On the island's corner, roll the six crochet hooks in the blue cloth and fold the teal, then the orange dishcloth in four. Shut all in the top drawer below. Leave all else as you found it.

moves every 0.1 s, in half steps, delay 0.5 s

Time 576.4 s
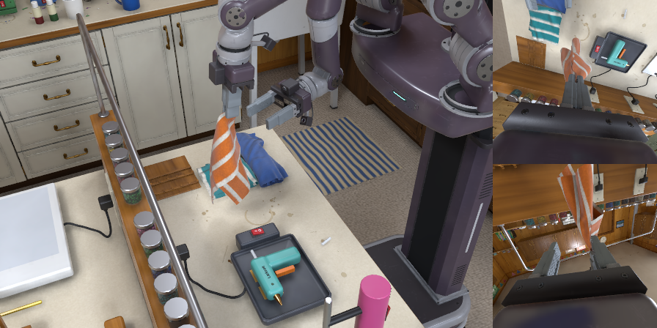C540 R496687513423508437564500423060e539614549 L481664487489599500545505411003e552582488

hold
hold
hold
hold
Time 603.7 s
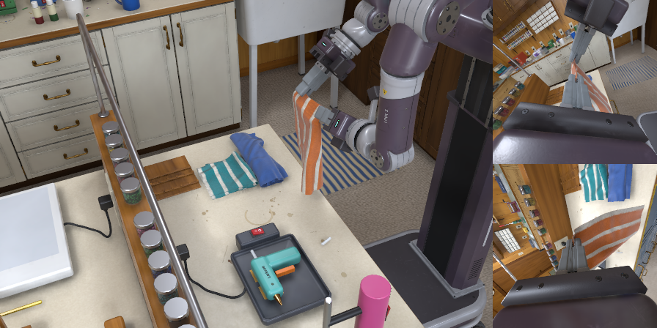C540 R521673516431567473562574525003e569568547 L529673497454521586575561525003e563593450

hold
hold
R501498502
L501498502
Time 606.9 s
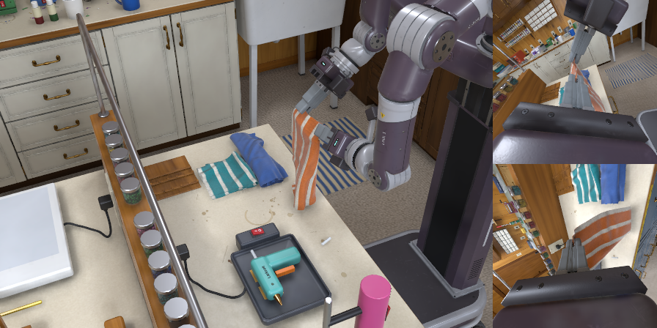C540 R521686516431567473563574525003e570581549 L529685497454521586575561525003e563605450

R492508499e490510490 L493506498497498500500
R490510498e487510487 L489508496
R490508498e487510487 L489508496497498500500
R490508498e486510488 L492508496497498500500
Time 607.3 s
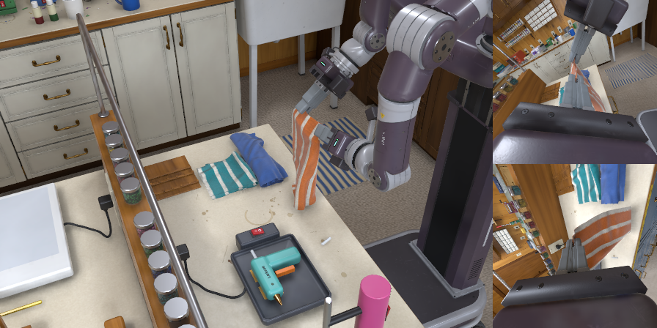C540 R521686516431567473562574525003e570581549 L529685497454521586575561525003e563606450

R490506498e486510488 L492508496496498498500
R489506499e486508488 L489508496
R489508499500498500500e484508490 L488508494497498500500
R488508497 L488508494
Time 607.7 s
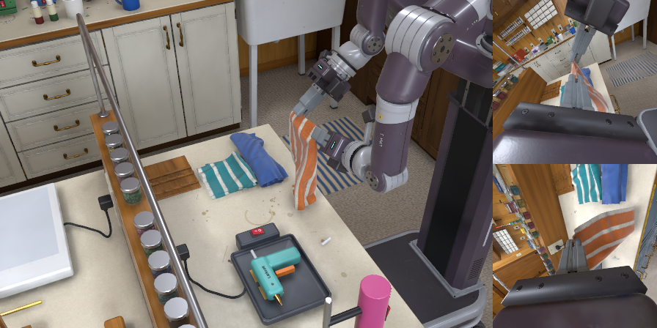C540 R519688515431567473563574525003e568583547 L527687495453522585575562525003e562607450

R488508497500500503500 L486508496497496503500
R486508498 L488508497
R486508498 L489506496497498503500
R486506496 L486506496497498503500
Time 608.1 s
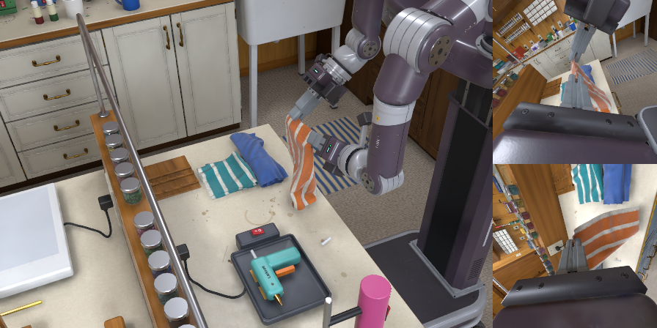C540 R516689514431567472562574525003e566584545 L525689494452524585575561525003e562607451

R486508496498500501500 L485508494
R485508497 L485508494498498501500
R485506497 L485508494497498503500
R483506495 L485508494497496503500
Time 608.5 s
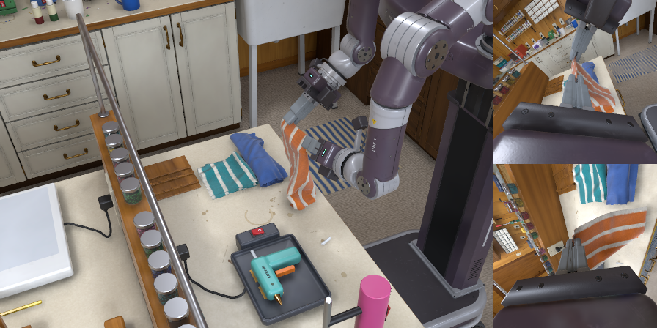C540 R513692513431566472561575525003e563587543 L521691493450524583573563525003e561610451

R483508495500500503500 L485508494
R485508497 L485508494497498503500
R485508497 L485508494497498503500
R485508497 L485508494497498503500
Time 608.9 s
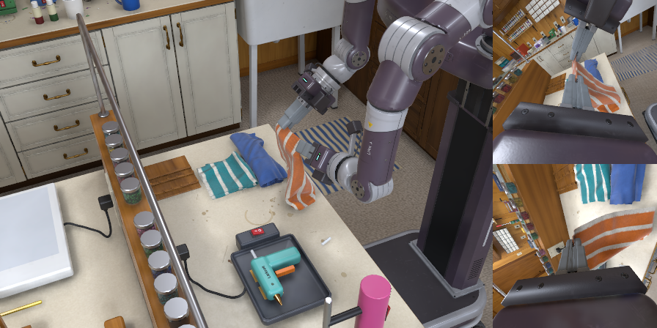C540 R510694511430566471561575525003e561589543 L518693492449525582572564525003e561611452

R485508497 L485510494497498503500
R485510497500500503500 L485510494496496501500
R483510495 L485510494
R483510495 L485510494497498503500
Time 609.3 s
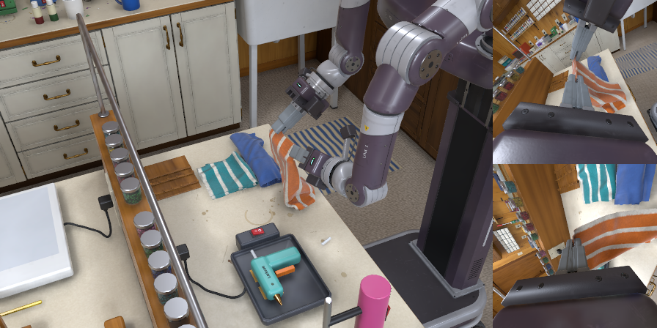C540 R505696510430565471560576524003e558592542 L514695490447525581571566526003e560615452

R485512497498502501500 L485512494497498503500
R485512497 L484512493496496501500
R485510497 L485512494496496501500
R485512497 L485512494497496503500
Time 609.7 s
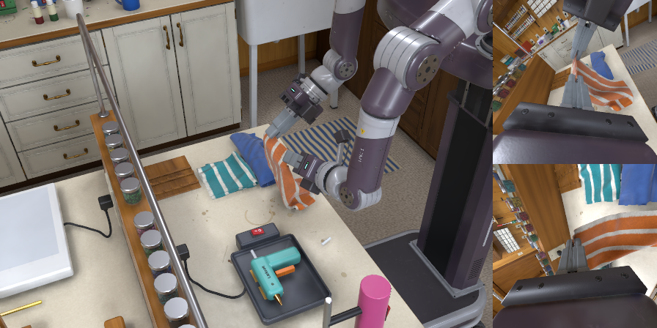C540 R502698508429564471559577524003e556596541 L510698488445526579569567525003e560617453

R483512495500500503500 L485512494497498503500
R483512495 L484514493496498501500
R483512495 L484514493496496501500
R483512495 L485512494497496503500
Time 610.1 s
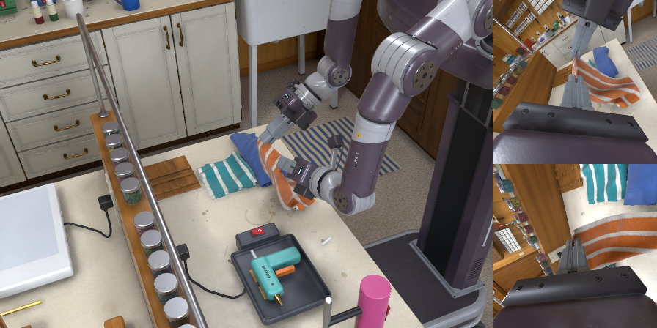C540 R498701507428563471559577524003e554599541 L506700487444527578568569525003e559620454

R485514497 L485512494497496503500
R485512497498500501500 L485512494
R485512497 L485514494496498501500
R485512497 L485512494
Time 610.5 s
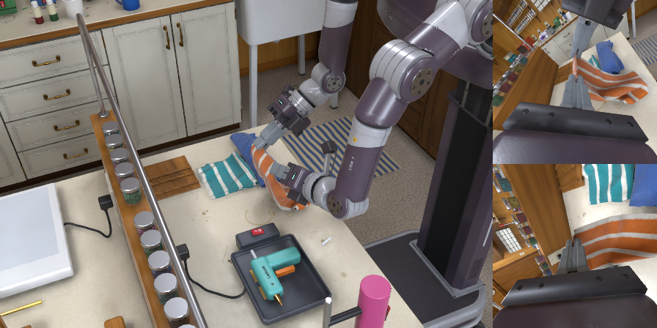C540 R494704505428562471558578523003e552603540 L502704485442528576567570525003e559624454

R485512497 L487512493
R483512495 L487512493
R485512497 L487514493
R485510497 L485512494497498500500
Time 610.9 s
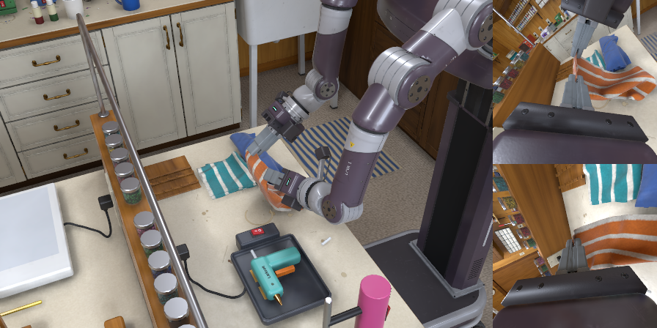C540 R490707503427562470557579523003e549607540 L498707484440529575565572524003e559628455

R485512497 L486512496
R485512497 L487512493
R486512498 L487514493499500498500
R486510496 L487512493
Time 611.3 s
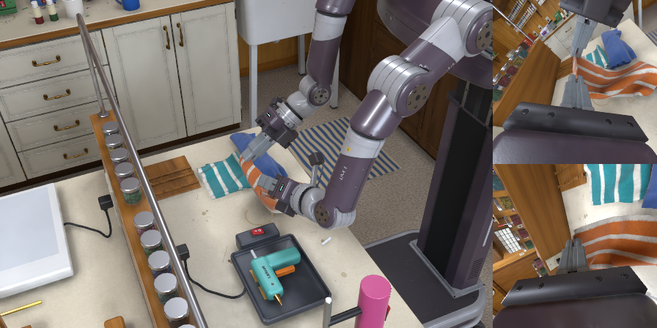C540 R487711502427562470557579523003e547611539 L495710482440529575565572524003e559633456

R488510497 L488510494
R492504499 L495506497
hold
R501498504
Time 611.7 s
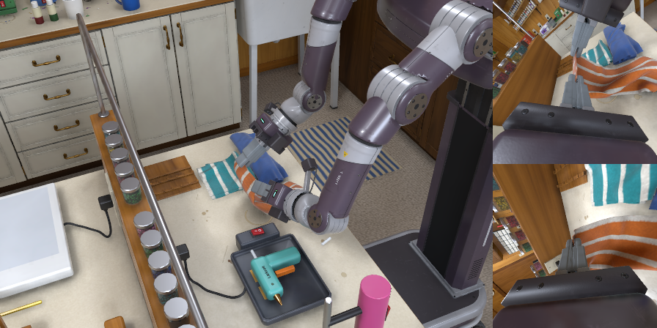C540 R483713501427562470557578523003e546614539 L492712481440530574565572524003e560637457

hold
hold
hold
R496500498 L499500496497500500500
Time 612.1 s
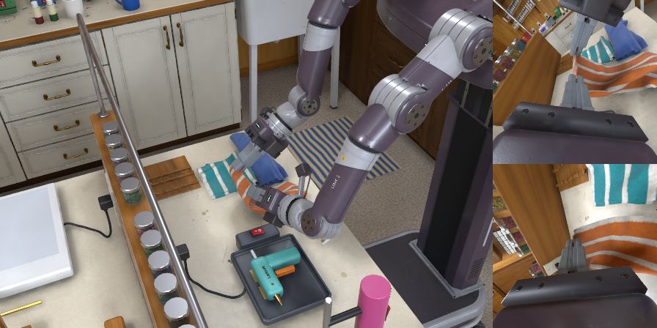C540 R481715500427562470558578523003e545617539 L489715480440531574566572523003e561643458

R493502495501502502500 L495502494496500501500
R492504493 L494504492
R492504493 L497506493497498503500
R493504495 L498504494495498504500
R496502498 L498504494
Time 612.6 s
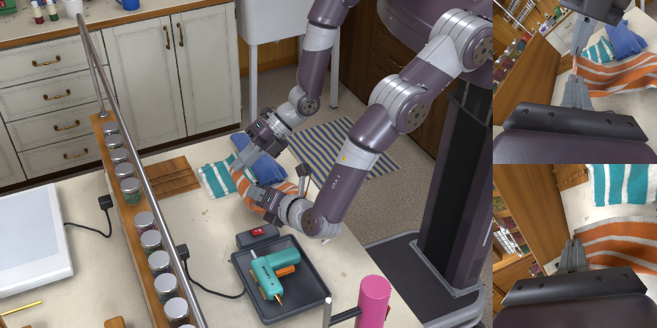C540 R481715500428562470558578523003e545618539 L489715480440531574566572523003e561643458

R499502498 L499502496496500501500
R500504497 L502504496496500501500
R502504499 L502502496
R503504497 L505504496497500500500
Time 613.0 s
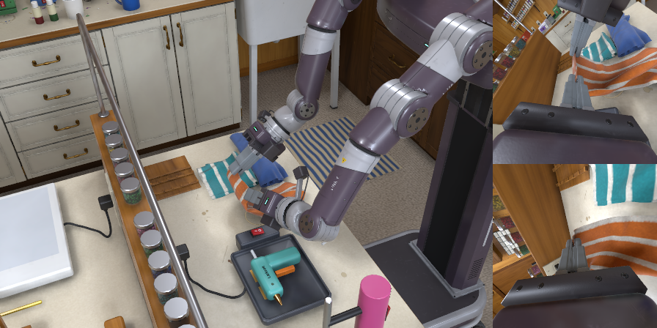C540 R479717498427562471557579523003e544620538 L487716479440532573565573522003e562646459

R503504497500500503500 L507504497
R506504498 L507504497
R507504499 L506504498
R506504501 L507502499
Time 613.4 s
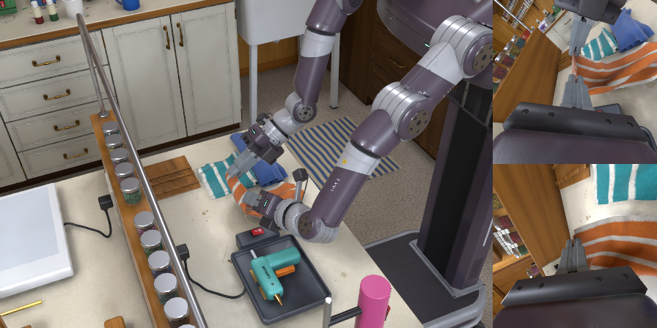C540 R478718497427562471557579523003e544622537 L487717477439533572564574520003e563648459

R504502502 L508502501497500500500
R505502503 L506502501
R507502505 L507502502499500498500
R507500505500500497500 L508500504500500497500
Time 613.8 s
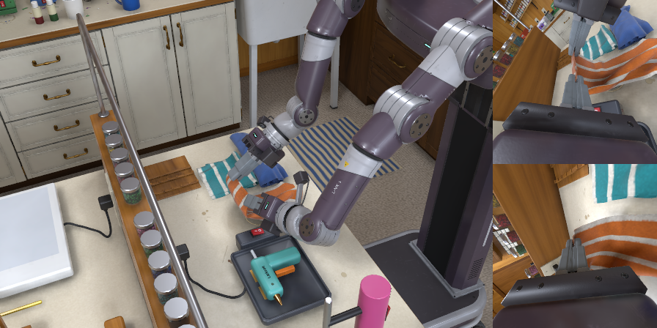C540 R479719495426561471556579523003e545623537 L487719476439534572564574519003e565650459

R508500507 L509500505
R509500508 L511498507499500498500
R509500508502502499500 L512498508
R509500508 L512498508500500497500
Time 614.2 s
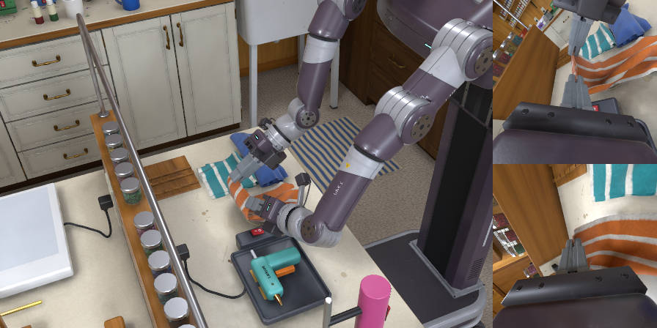C540 R480720495426561471556579523003e545624536 L488720476440534572564574518003e565650459

R510500510502500499500 L512500508
R512500511500500497500 L512498511
R511498514 L513498513499502498500
R511498514 L513498513500502497500
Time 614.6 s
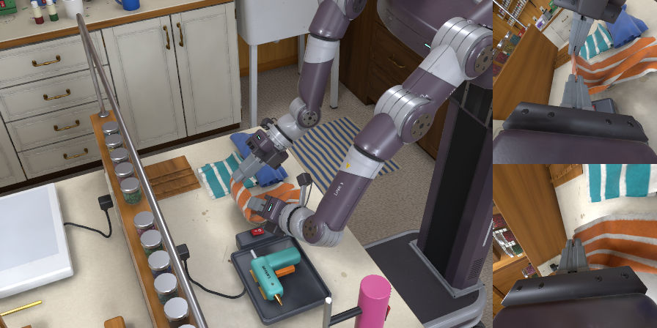C540 R482721496427562471557578523003e545623536 L490720477440535572565574518003e563647458

hold
R504500505502500499500
L503496500
hold
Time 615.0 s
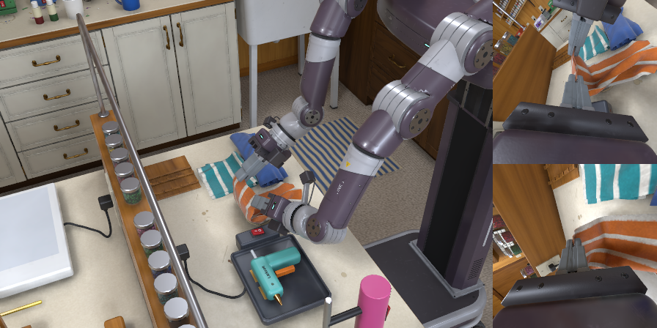C540 R484721498428564471559577524003e546622537 L492721479440536572566573519003e562644458

hold
hold
R506486508 L507486505
R510474510 L511474507503500500500
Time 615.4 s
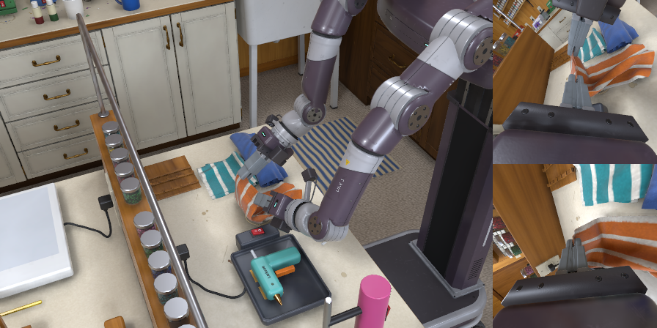C540 R485721499429564472559577524003e546622537 L493721480441536573567572519003e562644458

R513470510 L513470510504502499500
R516472510 L515470509504502499500
R515472509 L516470510504502499500
R515472509 L516470510504502499500
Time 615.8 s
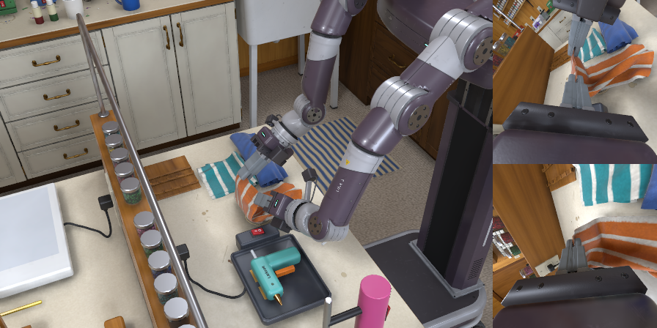C540 R485721499429564472559577524003e546620537 L494720480441536573567572519003e562642457

R516472510 L516470510
R517472512e516476513 L516470510503502500500
R516472510 L519472511504504499500
R516472510 L519472511504504499500
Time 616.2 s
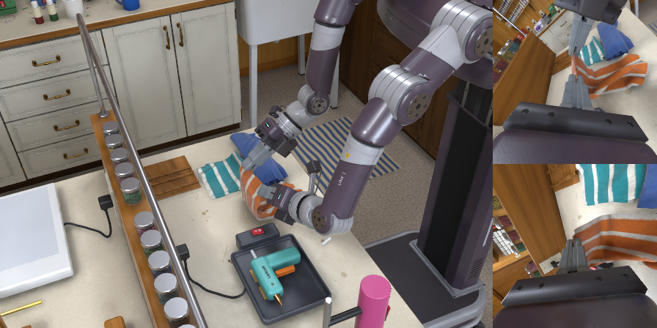C540 R488715501429564472559577524003e547614537 L496714482442534574568571520003e560635456

R519474511499500498500 L519472511504502499500
R518472509 L518470509504502499500
R519474511 L520472509506502498500
R520472509502500499500 L522472511
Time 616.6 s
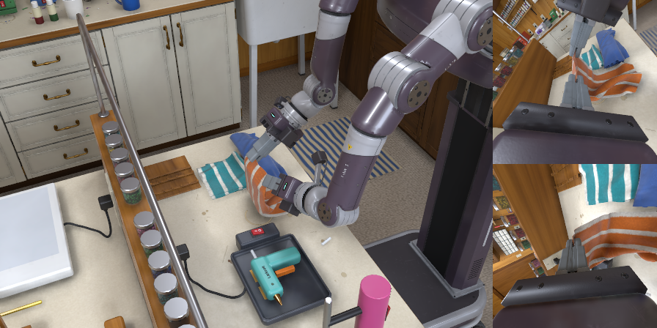C540 R491709503429564472559577524003e550608539 L499708483443532576568570521003e559628455

R522472511 L522470511503504497500
R522472511 L523470512503504497500
R522472511500500497500 L523470512504502499500
R522472511 L523472512504502499500
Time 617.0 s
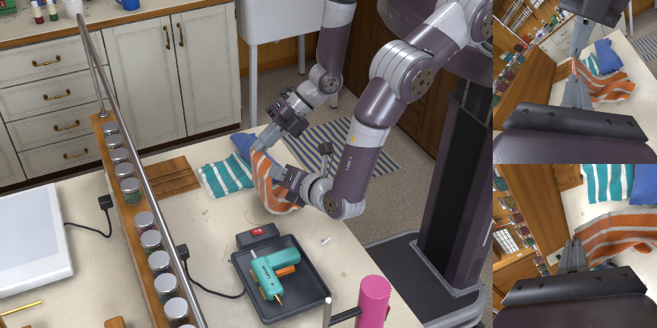C540 R495703505429564471560577524003e552602541 L503703485445530578569568523003e559622454

R522474511 L523474512506504498500
R523476512 L523474512
R524478511502502499500 L524476511504502499500
R524478511 L524476511506502498500
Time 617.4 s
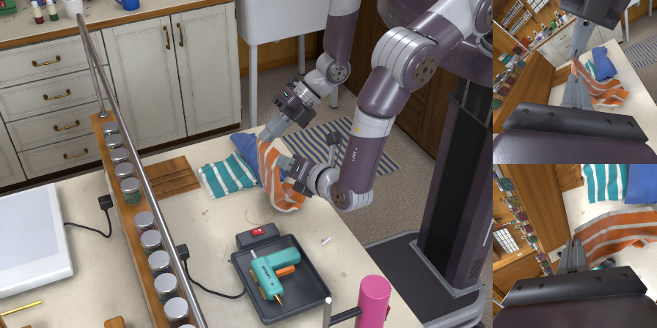C540 R500697507430565471561576525003e555595542 L508697487446529579570567524003e559615453

R524478511500500497500 L526478513505504496500
R526480510502500496500 L527480514503504497500
R527482512502500496500 L526480513503504497500
R526482513500500497500 L527482512503502497500
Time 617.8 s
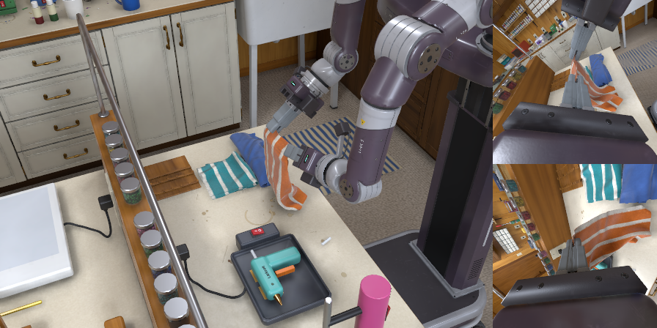C540 R505692509430566472561575525003e558589543 L513692490448527581572565525003e560610452

R528484513500500497500 L528482513503502497500
R528484513502500496500 L528482513504504499500
R528484513502500496500 L530484515506504498500
R530486512502500496500 L530484515505504496500
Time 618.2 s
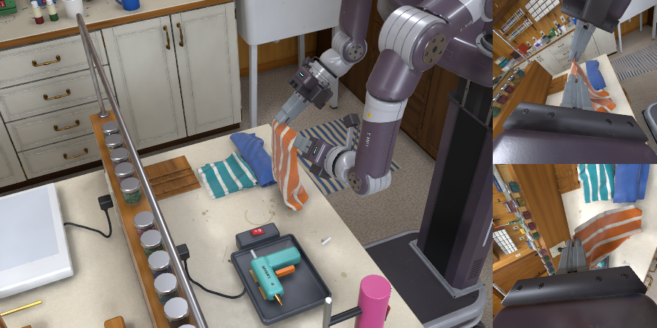C540 R509689511432568473563574525003e561585544 L518688492450526583573563525003e560607452

R531488513502500496500 L531486513503504497500
R528488513502500496500 L528488513503502497500
R518492509 L519492511
L508496504502502499500
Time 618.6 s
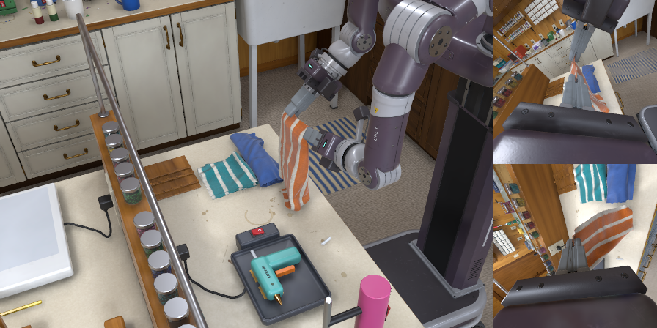C540 R516685513434570473565572526003e565578546 L524684494452524584575561525003e562603451

L501498502
hold
hold
R503498503
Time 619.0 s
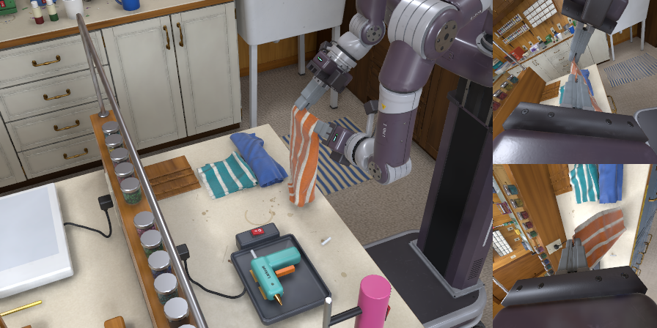C540 R521683516435572474566570527003e568575547 L530682496453523585577559526003e563601450

hold
hold
B499500500
B490500500
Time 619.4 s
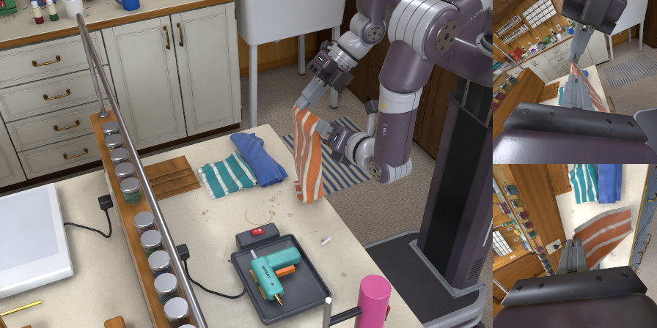C540 R521683516435572474567570527003e568575547 L529682496454523586577559525003e563601450

B476500500
B465500500
B464500500
B474500500
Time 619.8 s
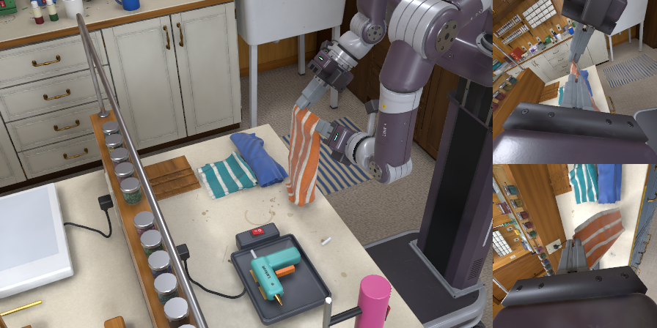C540 R521683516435572474567570527003e568575547 L530682496454523586577559525003e563601450

hold
hold
hold
hold
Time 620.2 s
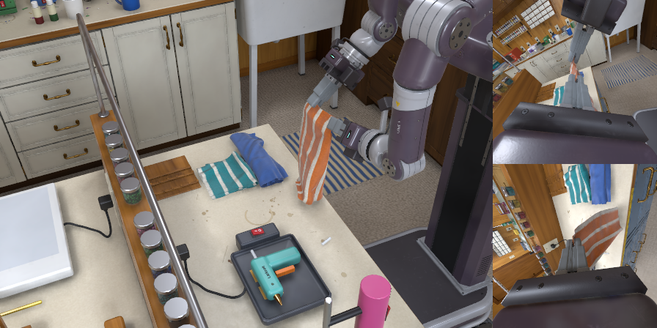C540 R534682520435572474566570527003e580575551 L542682501454523586577559525003e575601455

hold
hold
hold
hold
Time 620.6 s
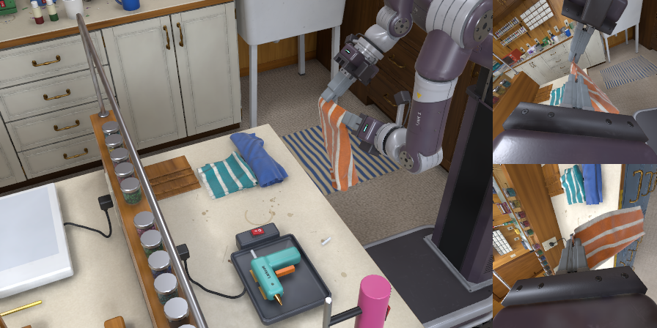C540 R534683521435572474567569527003e582575552 L543682502454523586577558525003e577601456

hold
hold
hold
hold
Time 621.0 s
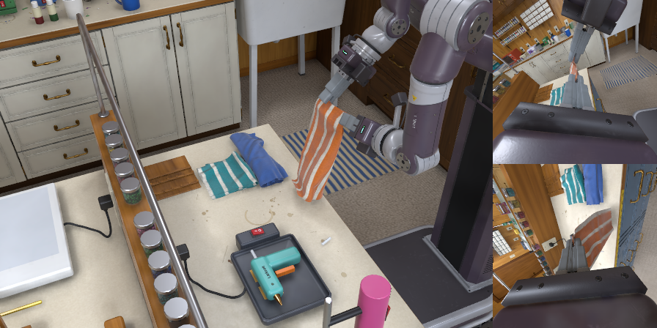C540 R536682521435572474566570527003e582575552 L544682502454523586577559525003e577601456

hold
hold
hold
R505500503 L507498505
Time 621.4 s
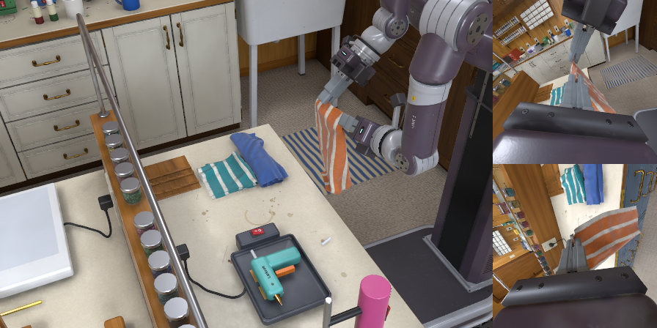C540 R535683521435572474567570527003e582575552 L543682502454523586577559525003e577601456

R513498507500500497500 L513498507
R518498509 L518498509502502499500
R518498509500500497500 L518498509
R518500509 L516498510
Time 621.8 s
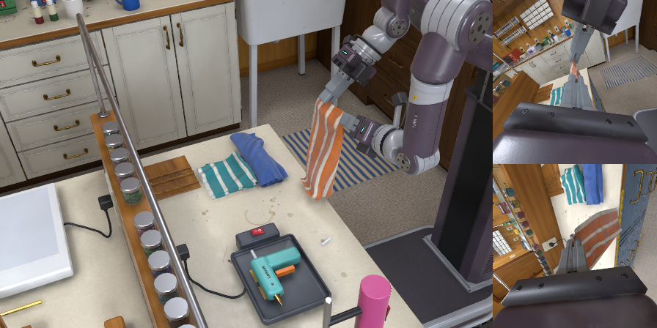C540 R535683521435572474566570527003e582575552 L544682502454523586577559525003e577601456

R516500507502500496500 L515498509
R516500507 L515498509502502499500
R516498507 L515498509
R509498505 L511498507
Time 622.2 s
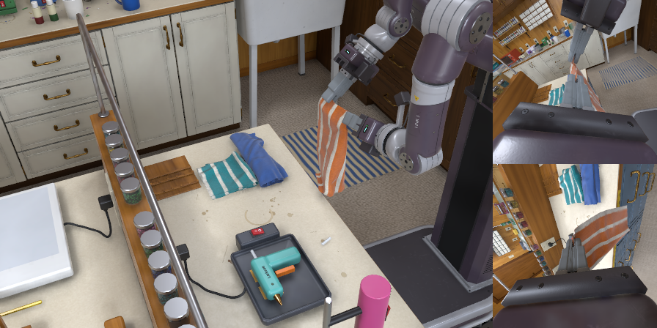C540 R538683522436573474567569527003e583574552 L546682503455523586578558525003e578601456

hold
hold
hold
L501500502
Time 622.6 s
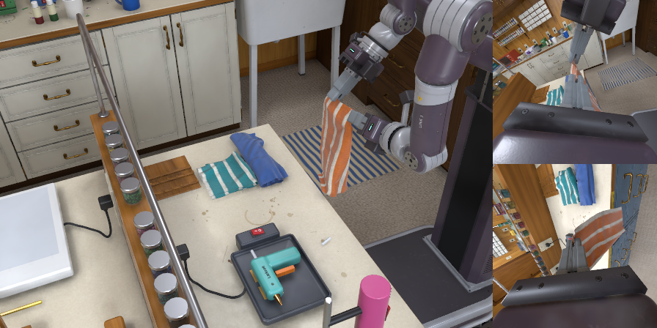C540 R541683523438574475569567528003e585573552 L549682505456522587578557525003e578601455

R503506503e500506503 L501506502e500506500
R503518503e500518503 L501516502e500516500
R501530502e498530501 L501528502e500528500
R500540500e499540498 L501540502e500540500
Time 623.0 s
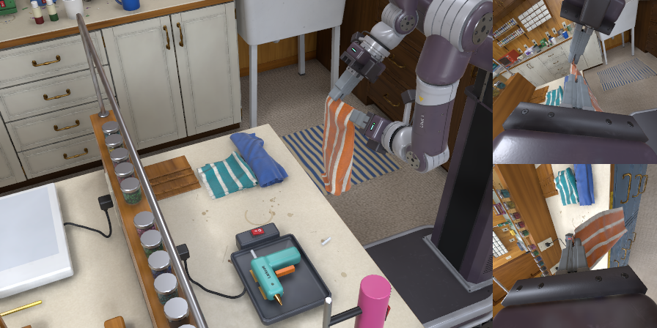C540 R542683524438574475569567528003e585573552 L550682505456522587578557525003e579601455

R501550502e497550497 L501550502e500552500
R501554502e497554497 L501554502e500556500
R501548502e498548501 L501548502e500548500
R501544502e498544501 L503544503e500544500
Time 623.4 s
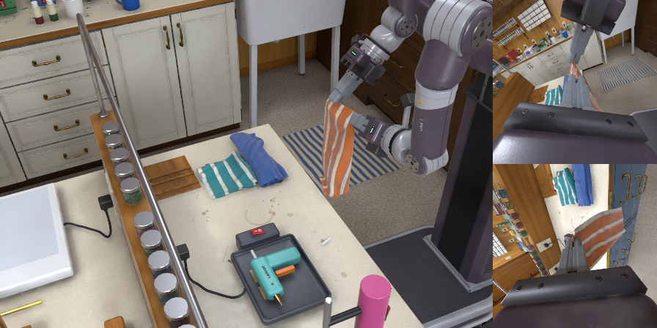C540 R542687524438574475569567528003e585577553 L550686505456522587578557525003e578605455

R503542503e498542501 L503542503e500542500
R503540503e498540501 L503540503e500542500
R501538502e498538501 L501540502e500540500
R501538502e498538501 L501540502e500540500
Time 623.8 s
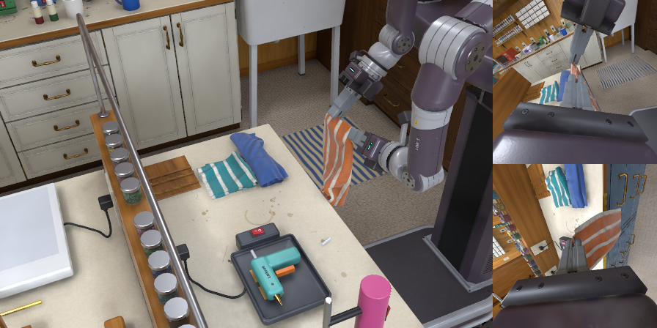C540 R542698524438574475569567528003e585588552 L550697504456522587578557525003e579616455

R501540502e498540501 L501540502e500540500
R501540502e498540501 L501538502e500538500
R501540502e498540501 L501538502e500538500
R501538502e498538501 L501538502e500538500
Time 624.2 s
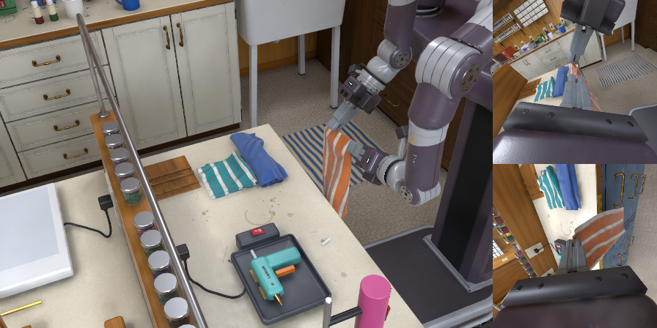C540 R542706524438574475569567528003e585595552 L550705505456522587578557525003e579623455

R503532503e500534503 L503534503e500534500
R501522502e501524507 L503522503e501524502
R501510502e499512506 L501510502e501512502
Le500502500
